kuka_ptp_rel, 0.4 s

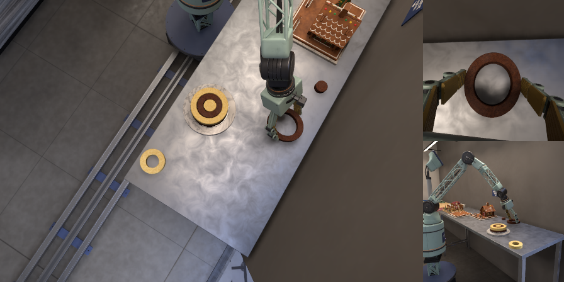R joints 13 38 103 37 20 118, 918 -134 55, 42 11 -90, 27 -96 1, 130. Torso joints 29. Base. Camera 974 -522 1110, -14 9 -99, 52 86 1

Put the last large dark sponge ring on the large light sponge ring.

PTP_REL {A1 4.87, A2 -5.29, A3 4.90, A4 -0.13, A5 0.47, A6 0.01}
GRIP(128.7)
